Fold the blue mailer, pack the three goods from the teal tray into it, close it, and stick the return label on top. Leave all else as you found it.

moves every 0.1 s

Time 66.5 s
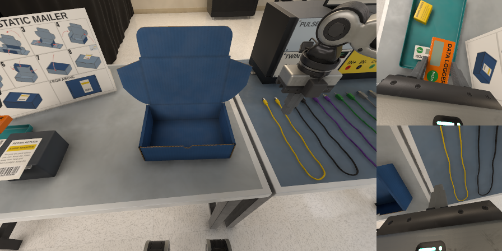C549 R568582333500600500600500502000e616529279 L358586323450586495490500600056e372530255 E499550

L564490504499521499500e502498506
L564490504499521500500e504497511
L564491504500521500500e506497516
L564493504500522500500e508498521
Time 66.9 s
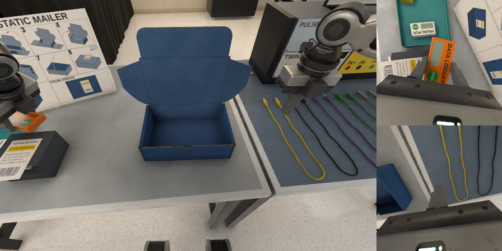C549 R568582333500600500600500502000e616529279 L385582325451586511522500598056e374529260 E499550

L564494505499522500500e511498526
L565496505499521499500e514497530
L565498505500521499500e517498532
L564498504500521500500e522497535
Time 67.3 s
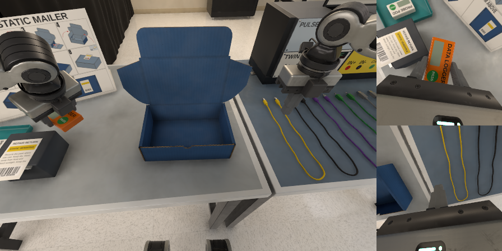C549 R568582333500600500600500502000e616529279 L416580327458587528555500584056e380528272 E499550

L563498504500521500500e526497536
L563498505500522500500e529496535
L564499505500522499500
L564499504500521499500
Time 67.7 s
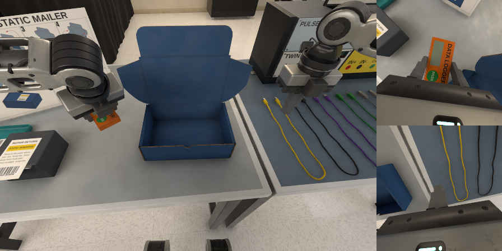C549 R568581333500600500600500502000e616529279 L444579329469586539579500562056e392526288 E499550

L564498504500521500500
L563499504500521500500e540497528
L563499505500521500500e540495524
Re500499500 L564498505500522499500
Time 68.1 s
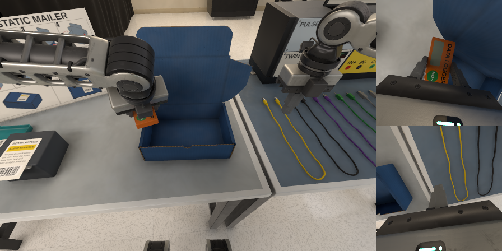C549 R568581333500600500600500502000e616529279 L472578331482587547594501534056e410525300 E499550

L563500504500521499500
L555508504500518500500
L544519503500515500500
L526516502501509499500
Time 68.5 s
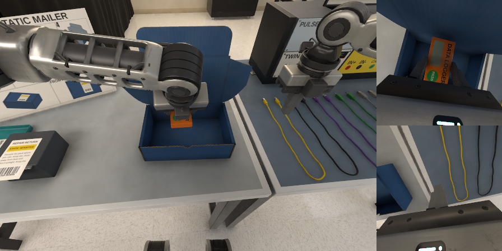C549 R568582333500600500600500502000e616529279 L494581333494587549600501510056e426528306 E499550

L509507501501504499500
hold
hold
hold
L499499500
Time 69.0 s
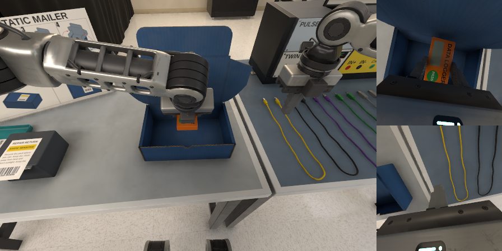C549 R568582333500600500600500502000e616529279 L498584333498586550600500504056e427529307 E499550

hold
L499499500
hold
hold
L500518500
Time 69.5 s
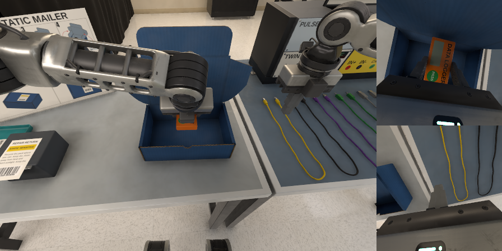C549 R568582333500600500600500502000e616529279 L498584333498586550600500504056e427529306 E499550

L500536500
L500545499e505522500
L500542499
L500531499
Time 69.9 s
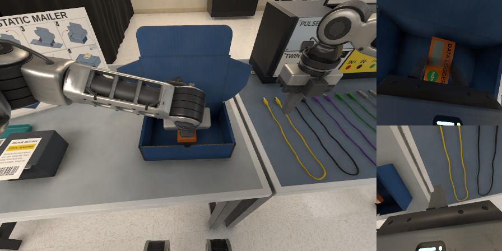C549 R568581333500600500600500502000e616528279 L498601333498586550600500504056e429537306 E499550

L500518500500500500510
L500508500
hold
hold
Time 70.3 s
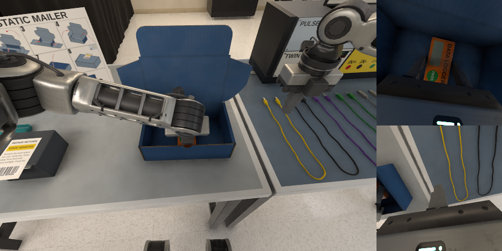C549 R568581333500600500600500502000e616528279 L498606333498586550600500504066e429540306 E499550

hold
hold
L500473500
L499448500e493471501
L493439500499500500500e488463500
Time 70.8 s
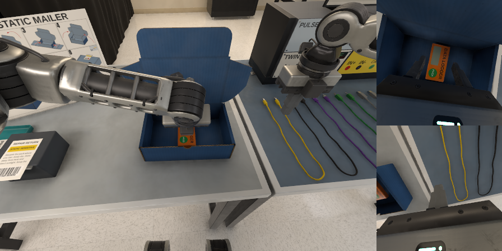C549 R568583333500600500600500502000e616530279 L497593333498586550600500504066e428536306 E499550

L482446500498500500500
L463466500495499500500
L447483501492499500500
L439495500491499499500
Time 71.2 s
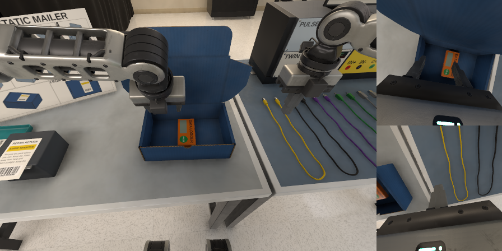C549 R568582333500600500600500502000e616529279 L480579333498590543600500505066e413526301 E499550

L437499500491499499500e445498467
L437500500491498500500e450498464
L438500500492498500503e458499463
L438500500492499500500
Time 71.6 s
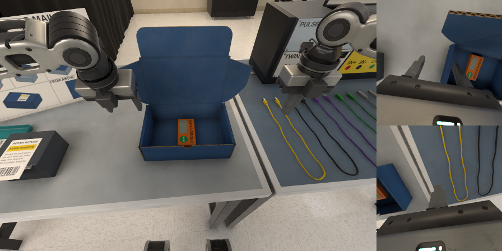C549 R568582333500600500600500502000e616529279 L453579333499595531600499507069e391526286 E499550

L437499500491499500500
L438500500491499500500
L438501500491499500500
L438500500492498500500
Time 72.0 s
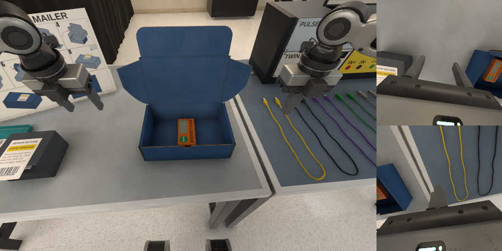C549 R568582333500600500600500502000e616529279 L425579333499598518600499508069e379527271 E499550

L438499500492498500500e488499476
L438500500491499500500e492499483
L438500501491499500500e495499488
L438500500492499500500e497499493
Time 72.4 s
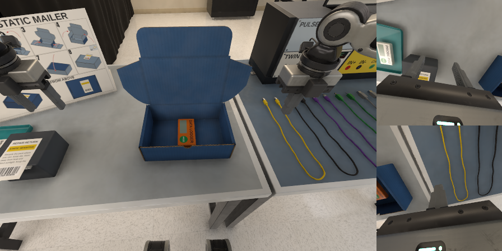C549 R568582333500600500600500502000e616529279 L398579333500600506599499510069e375527262 E499550

L442499500493499500500
L464500500495499500500
L487500500
hold
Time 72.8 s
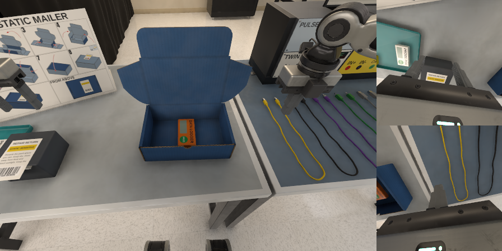C549 R568582333500600500600500502000e616529279 L385579333501600500599499511069e375527262 E499550

L501500500
hold
hold
L501501501
hold
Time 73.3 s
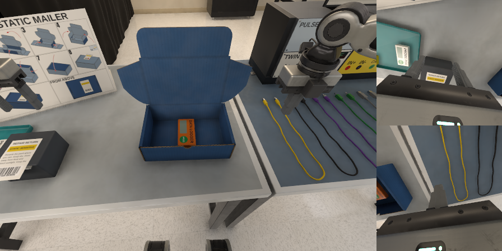C549 R568582333500600500600500502000e616529279 L386579333500600500599500511069e375527262 E499550

L501501500
hold
L500500500
hold
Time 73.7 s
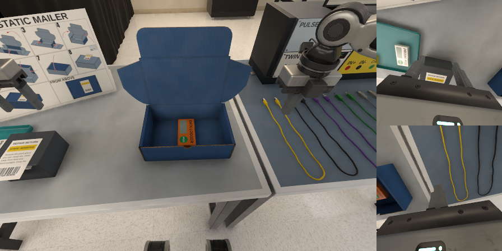C549 R568582333500600500600500502000e616529279 L386579333500600500599500512069e375527262 E499550

B496500500
B483500500
B469500500
B463500500
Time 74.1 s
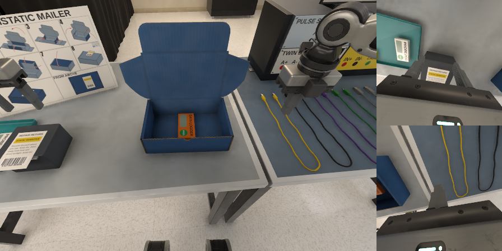C549 R568582333500600500600500502000e616529281 L386579333500600500599500511069e375527264 E499550

B468500500
B483500500
hold
hold
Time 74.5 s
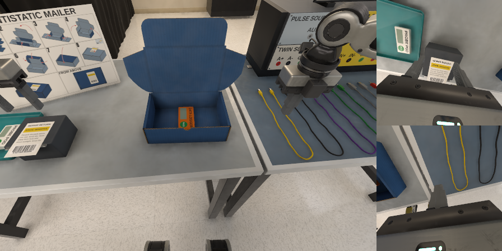C549 R568582333500600500600500502000e616529279 L386579333500600500599500511069e375527262 E499550

hold
hold
hold
hold
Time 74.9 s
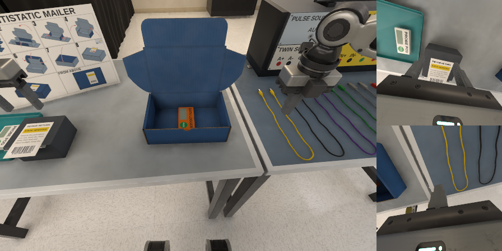C549 R568582333500600500600500502000e616529279 L386579333500600500599500511069e375527262 E499550

L480505495
L460510490500499500500
L451513490
L452514494500499500500
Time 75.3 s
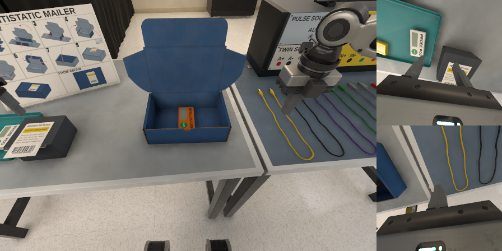C549 R568582333500600500600500502000e616529279 L370583330500600500599500513069e373529258 E499550

L453516497
L456519498501499501500
L468530498
L482538499500499501500
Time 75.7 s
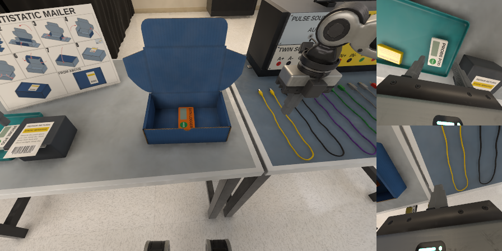C549 R568582333500600500600500502000e616529279 L354594329500600500599500514069e374531259 E499550

L493527500
hold
hold
hold
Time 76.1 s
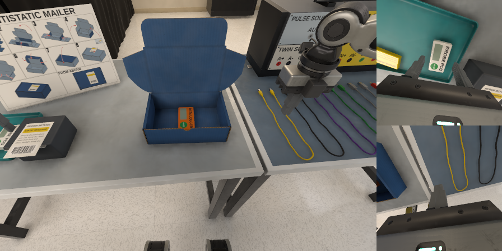C549 R568582333500600500600500502000e616529279 L353599329500600500599500514069e374533261 E499550

L500500500
hold
L500507500
L500520500
L500524499e501504505
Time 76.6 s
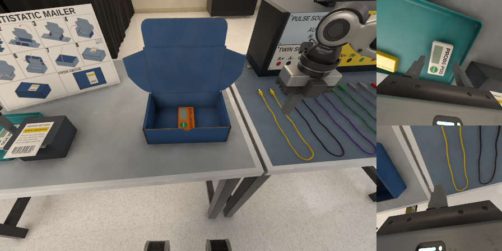C549 R568582333500600500600500502000e616529279 L353604328500600500599500514069e375534261 E499550

L500518499
L500509500
hold
hold
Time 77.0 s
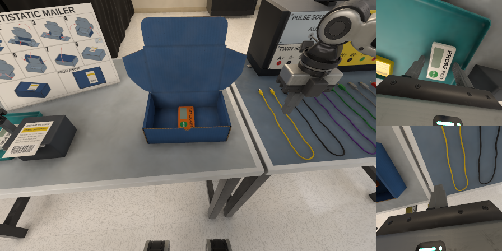C549 R568581333500600500600500502000e616529279 L353607328500600500599500514069e375535262 E499550

hold
L500500500500499500460
L500500500500499500460
L500500500500500500460
L500500500500500500460
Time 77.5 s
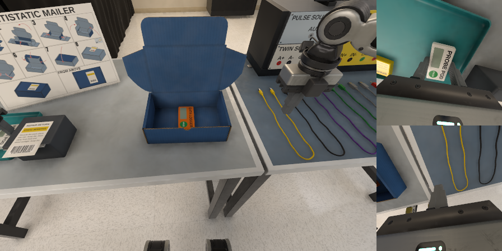C549 R568581333500600500600500502000e616529279 L353607328500600500599500515047e375535262 E499550

L500500500500500500490
L500500500500500500490
L500488500500500500490
L500467500
L500463500
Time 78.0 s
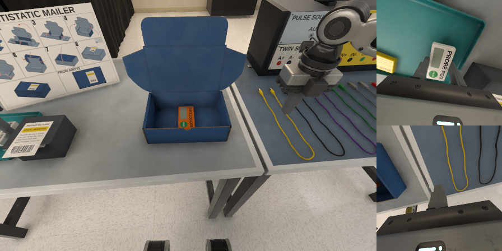C549 R568581333500600500600500502000e616529279 L353601328500600500599500515047e374533261 E499550

L500480500
hold
hold
hold
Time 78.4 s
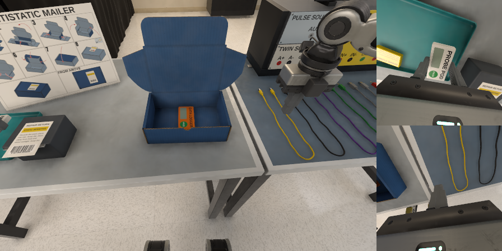C549 R568581333500600500600500502000e616529279 L353596328500600500599500515047e374532260 E499550

L518484501500501500500
L536470503
L548466504500501500500
L554473504
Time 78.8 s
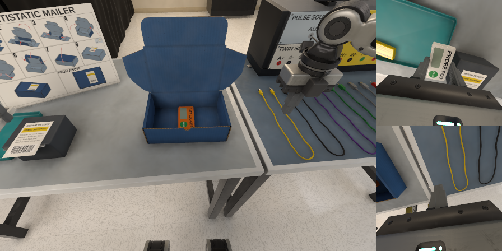C549 R568581333500600500600500502000e616529279 L365586330499600500599501514047e373529258 E499550

L558481505500501499500e502493505
L560487506e504494511
L562493507500501499500e507495518
L562497508499502499500
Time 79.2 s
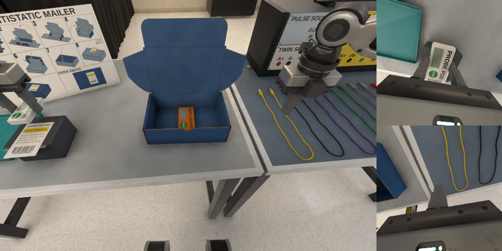C549 R568582333500600500600500502000e616529279 L391581332500600500599500513047e375528262 E499550

L561499508
L561500508500501500500
L561500508
L561499508500501500500e522497533
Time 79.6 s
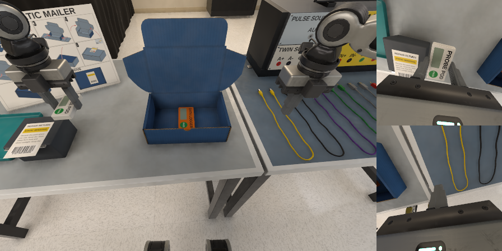C549 R568582333500600500600500502000e616529279 L418581336499600500599501511047e381528274 E499550

L561499508500502499500e524496532
L561499509e527497532
L561500508500501500500e532497533
L561500508500501500500
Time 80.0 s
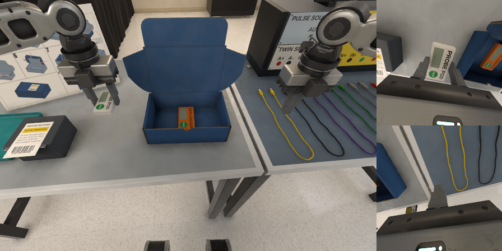C549 R568581333500600500600500502000e616529279 L444580339500600500600500509047e393526289 E499550

L561500508
L561499508500502499500
L561499508
L561499509501501500500e549498522
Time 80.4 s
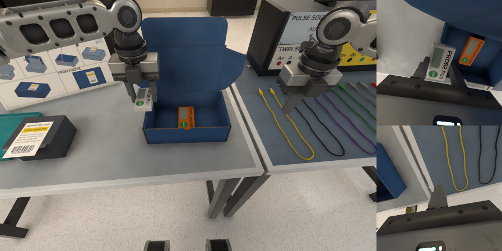C549 R568581333500600500600500502000e616529279 L471580343500600499600500507047e412526301 E499550

L561499509501501500500e553498519
L561499508e554499514
L561500508501501499500e557500510
L559502508501502500500e560500505
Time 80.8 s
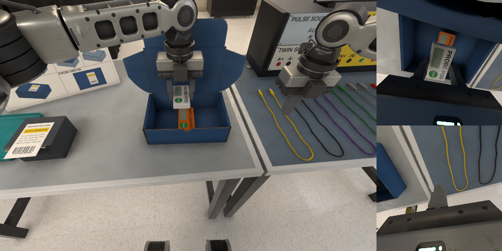C549 R568582333500600500600500502000e616529279 L494580346500600500600500506047e437526308 E499550

L551511507e554506500
L541519506e546510497
L522515504
L507505502
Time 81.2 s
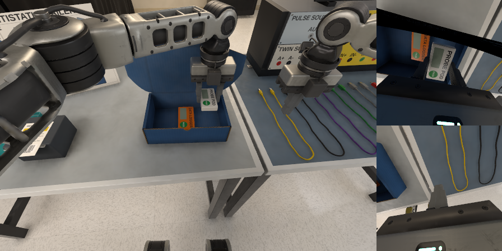C549 R568582333500600500600500502000e616529279 L515585348499600500600501504047e456528307 E499550

hold
hold
hold
L499500500
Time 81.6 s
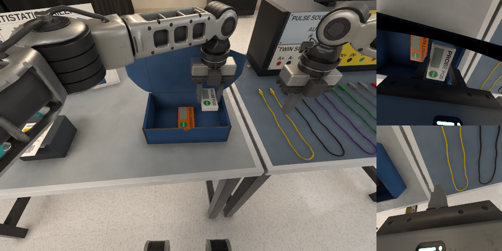C549 R568582333500600500600500502000e616529279 L515585349500600500600500504047e456528307 E499550

L499510500
L500528500
L500541501
L500544501
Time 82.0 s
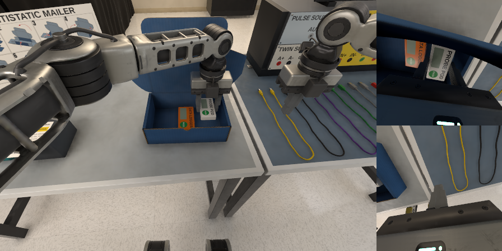C549 R568582333500600500600500502000e616529279 L515598349499600500600501504047e457534307 E499550

L500537500
L500525499
L500513500500500499510
hold
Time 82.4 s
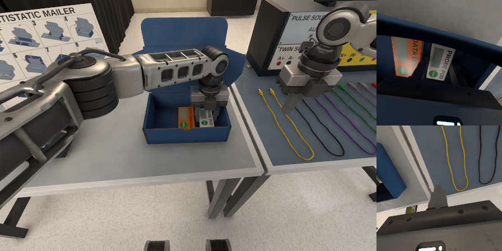C549 R568582333500600500600500502000e616529279 L515608349500600500600500504057e458541306 E499550

L499500500500500500500
hold
L500500500
hold
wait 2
